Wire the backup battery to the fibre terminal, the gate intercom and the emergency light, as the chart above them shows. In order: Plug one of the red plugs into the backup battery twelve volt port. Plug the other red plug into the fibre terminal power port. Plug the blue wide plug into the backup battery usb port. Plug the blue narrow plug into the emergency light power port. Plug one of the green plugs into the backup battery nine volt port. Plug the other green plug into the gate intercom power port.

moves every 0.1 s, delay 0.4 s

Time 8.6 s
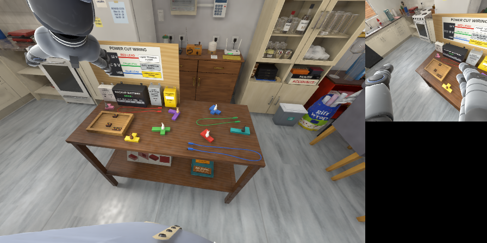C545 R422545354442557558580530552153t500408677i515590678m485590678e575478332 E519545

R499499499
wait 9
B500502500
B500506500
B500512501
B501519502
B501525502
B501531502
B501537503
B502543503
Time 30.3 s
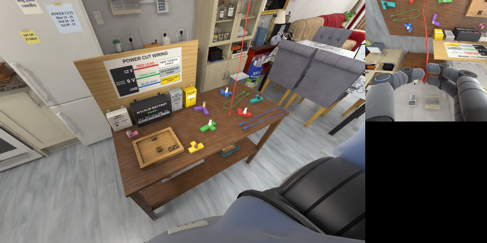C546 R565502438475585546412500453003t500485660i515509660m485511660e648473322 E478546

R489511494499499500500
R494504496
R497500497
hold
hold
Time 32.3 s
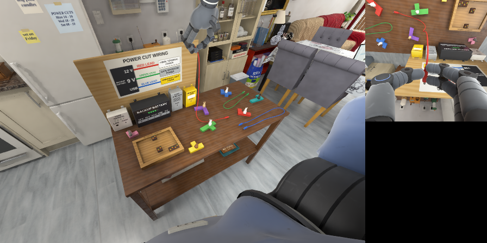C546 R516561418484593532412501453003t500485660i515509660m485511660e631476344 E478546

R448557479494499498500e443514535
R448557479495499498500e441518534
R448556479495500498500e438523533
R448557479495500498500e437527531
R449557479494500498500e437531528
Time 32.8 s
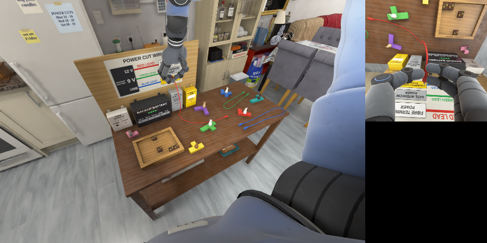C546 R489592407489597522412501453003t500485660i515509660m485511660e603476362 E478546

R452557481495500498500e439534525
R458556483495500498500e445537521
R464554485495500499500e450538517
R472549488496499499500
R478542491497499499500
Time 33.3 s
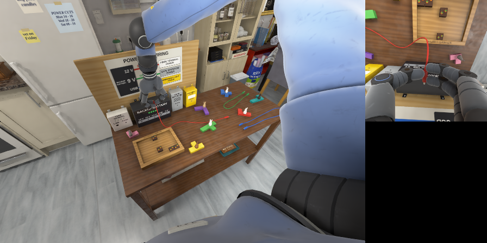C546 R462624396495599512412501453003t500485660i515509660m485511660e568487378 E478546

R485533494
R490525496499500500500
R496517498
R499510499e496508502
hold
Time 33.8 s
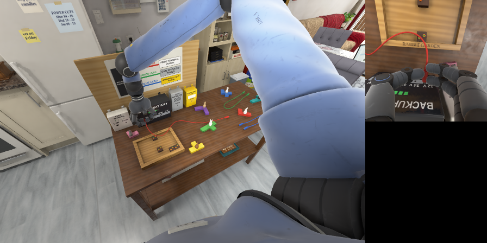C546 R447650389499600503412500452003t500485660i515509660m485511660e542505386 E478546

R499499499
hold
hold
hold
hold
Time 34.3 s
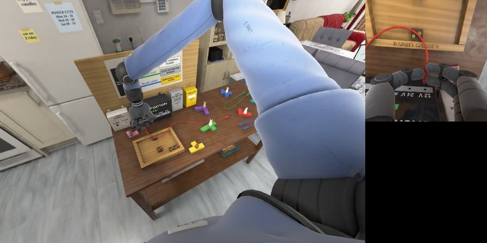C546 R445657389498600503412500452003t500485660i515508660m485511660e538511388 E478546

hold
R496502504
R492506509500499500500
R491507511
R493505509500499499500
R496502507
R497501505
R497501504
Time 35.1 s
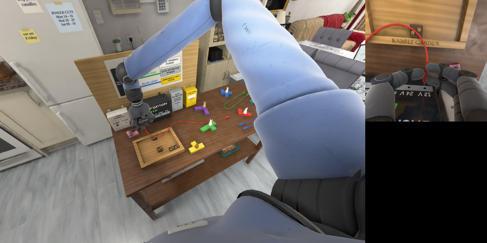C546 R444659391498600503412500452003t500485660i515508660m485511660e537513388 E478546

R497502503
R496500504
R496498505e501509503
R496498506e504514505
R496498507e504515505
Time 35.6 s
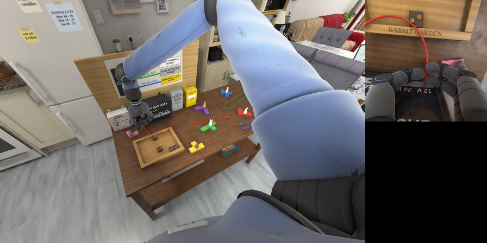C546 R441661395499600502413500451003t500485660i515508660m485511660e534515388 E478546

R495498508e501510503
R495498508t500517489i500487492m500484492e498505501
Re498501500
hold
R497498505
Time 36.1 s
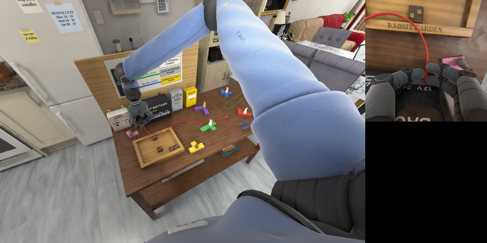C546 R440661397499600502413500451003t500485660i515509660m485511661e534519390 E478546

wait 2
R497498503
R498498502
R499498500
R500498499
R500498498
R500498498500500500500
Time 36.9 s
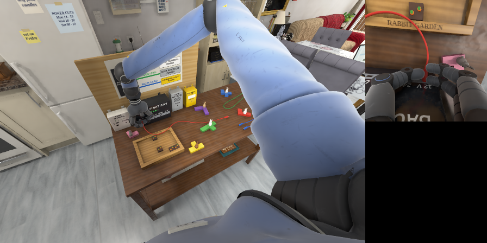C546 R439661398499600502413500451003t500485660i515509660m485511661e534520391 E478546

hold
hold
hold
R499498500
R499498501t500511493i500494495m500491494
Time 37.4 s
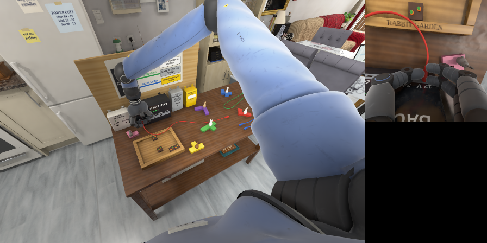C546 R440661398499600503413500451003t500485660i515509660m485511661e535519390 E478546

Rt500499497i500506498m500504497
R499498500t500491499i500512500m500512499
R499498499t500488499i500514500m500513499
R499498498t500490501i500512501m500514501
Rt500496500i500506500m500510500
Rm500507500
Rm500504500
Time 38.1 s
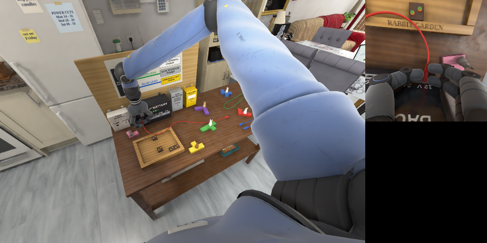C546 R440661398499600502413500450013t500481658i515516659m485516659e535520390 E478546

hold
R500498498m500500501
R501494496m500499501
R503489494m500498500
R506481488m500496500
R508474483e511482496
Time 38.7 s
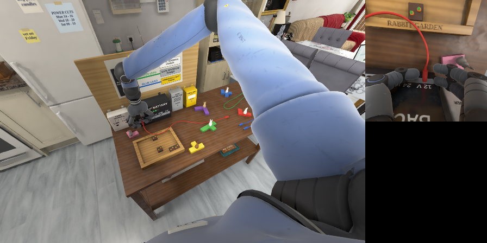C546 R440661398499600503413500451030t500474658i515524660m485528659e535520390 E478546

R509466479
R511462478
R512466481501501501500
R515475486503503502500
R519484494505505504500e529490498
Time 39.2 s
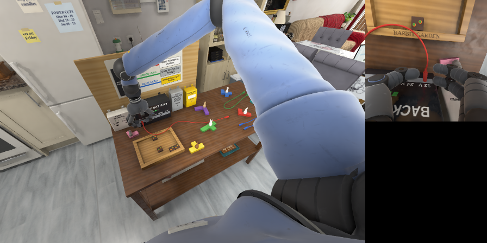C546 R443654393499600503413500451028t500474658i515524660m485525660e539514389 E478546

R525492501507508506500e538496500
R533496506509511509500e550502500
R542499509511514510500e557505499
R550499511513517511500e563508497
R556499513513519511500e568512495
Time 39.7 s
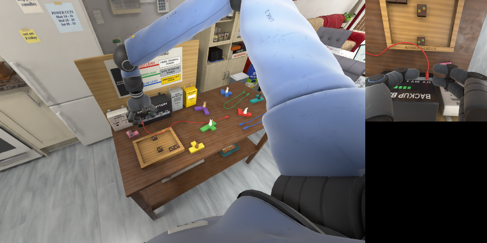C546 R450639386495600508411499454028t500474658i515524660m485525660e551504387 E478546

R560499514512520511500e568514491
R561499516510521510500e566515488
R561500516507521508500e562516486
R561500516505521506500e560514483
R560499517502521505500e557514480
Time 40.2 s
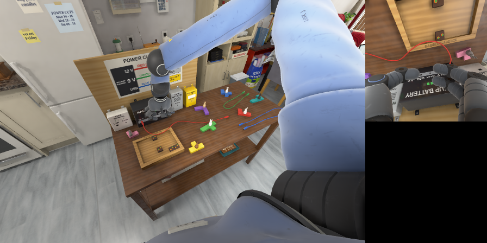C546 R473639392482593531403488479028t500474658i515524660m485525660e581506385 E478546

R560499518500521504500e557514477
R561499517499521504500e556514474
R561498517498521504500e553517472
R561498518495521503500e551516470
R560498518492521503500e546516470
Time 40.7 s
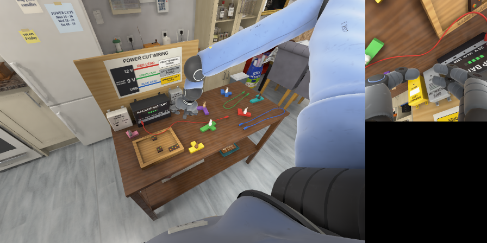C546 R506639402484586548405474515028t500474658i515524660m485525660e614513376 E478546

R560498519489522503500e545527471
R560498520487522502500e540529474
R558499519484520502500e528520479
R552498517483518502500e516509486
R543503514483516502500e507506494
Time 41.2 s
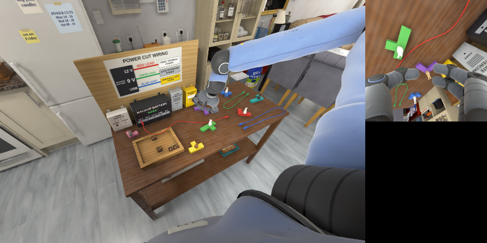C546 R539639413495589545420469551028t500474658i515524660m485524660e642521361 E478546

R535510512484514502500e499505502
R527519510486510501500
R519525507489507500500
R511527503493504500500
R504524500497502500500
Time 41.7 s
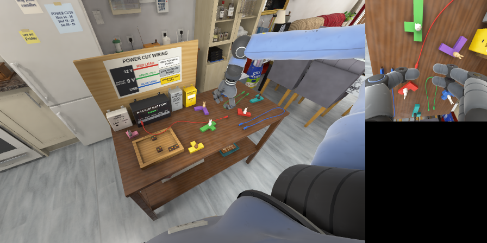C546 R568640422501598519445485582028t500474658i515524660m485524660e656530351 E478546

R500516499499500500500
R499509499
R499503499
hold
hold
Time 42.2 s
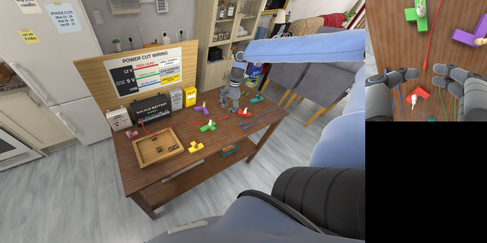C546 R577653425500600500455500589028t500474658i515524660m485524660e653534354 E478546

R500506498500502500500
R501515498500505500500
R502522499500506500500e500516503
R501524499501505500500e500517503
R501524498501504500500e501515502
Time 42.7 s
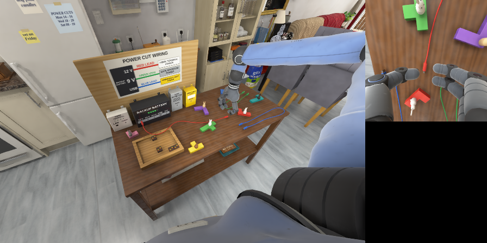C546 R577656425500600500455500589028t500474658i515524660m485524660e652535355 E478546

R500521498e499515503
R500517499e500515502
R500512499e502514500
R500505499
R500501498500501500500
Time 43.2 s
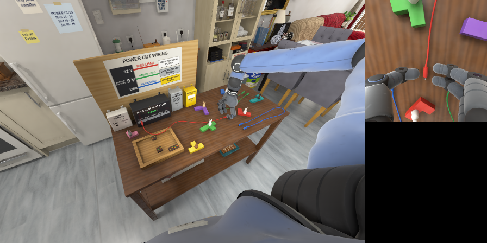C546 R578668425500600500463500593028t500474658i515524660m485524660e652541357 E478546

hold
Ri500500501m500500501
Rt500503501i500497501m500496501
Rt500504501i500496501
Rt500504500m500496500
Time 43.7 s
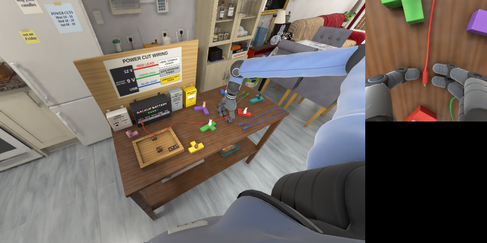C546 R578673425500600500464500593027t500474658i515524659m485524659e652545357 E478546

Rt500504500i500495500m500495500
Ri500495500m500495500
Rt500503500
Rt500503501i500496501m500496501
Rt500503501i500496501m500496501
Rt500503501i500496501m500496501
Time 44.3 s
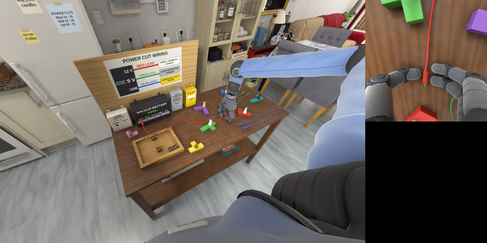C546 R578673425500600500464500593019t500478658i515520660m485520660e652545357 E478546

Rt500504500i500495500m500495500
Rt500504500i500495500m500499500
Rt500499500i500495500m500501500
Rt500500499i500499500m500499500
Rt500506497i500496498m500494498
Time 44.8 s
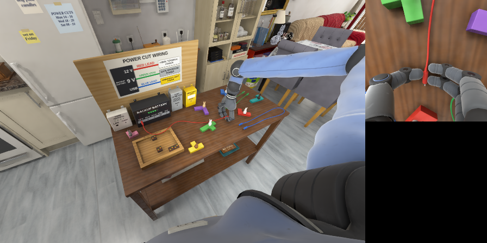C546 R578673425500600500464500593009t500483659i515513660m485514660e652545358 E478546

Rt500512493i500492495m500490495
Rt500516491i500489493m500487493
hold
Rt500513493i500489495m500489495
Rt500510494i500491496m500490496
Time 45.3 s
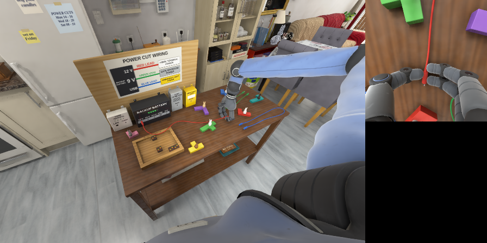C546 R578673425500600500464500593006t500483658i515510660m485512660e652545357 E478546

Rt500508496i500493497m500492497
Rt500506497i500495498m500494498
R500499498t500504499i500496499m500496499
R500496498t500503499i500498499m500497499
R500490498
R497478497502499500500
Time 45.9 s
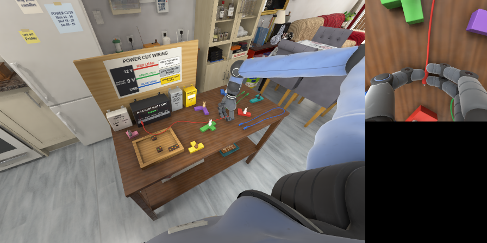C546 R578673425500600500464500593003t500486658i515510659m485511659e652545357 E478546

R494467494503498499500
R488456488505496498500e508489491
R479447483508494498500e508486490
R472443478510492498500e506485491
R468443474511490497500e503484494
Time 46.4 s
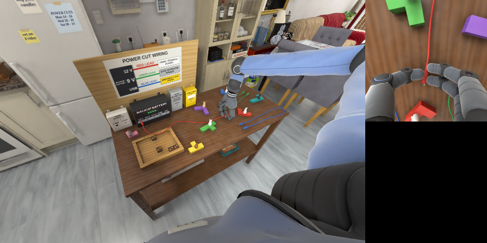C546 R577668424500600502463498593004t500485659i515511660m485512660e653544356 E478546

R464445471511489496500e497482500
R461447468510488496500e491479505
R459450467510487495500e485475510
R458451466510486495500e478466512
R455456464509485495500e471456514
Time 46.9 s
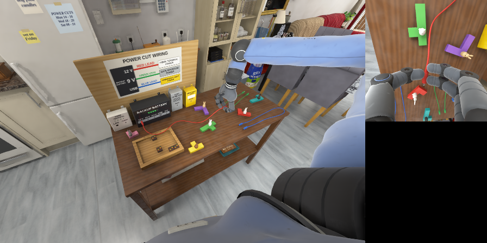C546 R565640414502598520451484585004t500485659i515511660m485512660e657537351 E478546

R452460462507484495500e463450515
R448467463505484494500e454451520
R445475466503483494500e446457522
R441485473501482494500e440464524
R438493480499483494500e436472525
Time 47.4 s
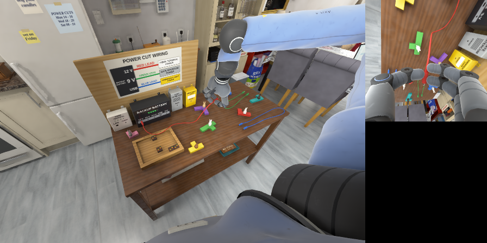C546 R543615397503592539429474566004t500485659i515511660m485512660e647520356 E478546

R435497488498483493500e432479525
R432499495499482493500e432484522
R430499501500482494500e431489518
R429499504500483494500e433493516
R429499505500483493500e431496513
